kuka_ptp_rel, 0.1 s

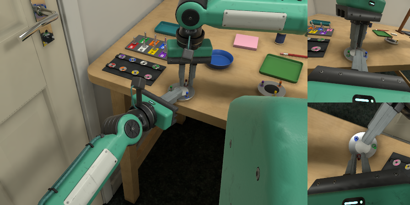R joints 27 101 -25 115 100 -89 77, 410 -536 825, 0 0 -100, 84 55 0, 14. L joints 65 -20 -83 70 101 -18 142, 409 -481 820, -15 -98 -14, -99 15 0, 0. Torso joints 411. Camera 146 62 1339, 39 -63 -68, -85 -52 0

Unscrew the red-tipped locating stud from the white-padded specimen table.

R: PTP_REL {A1 -0.56, A2 0.26, A3 0.49, A4 -0.01, A5 0.27, A6 0.15, A7 11.95}
L: GRIP(0.3)
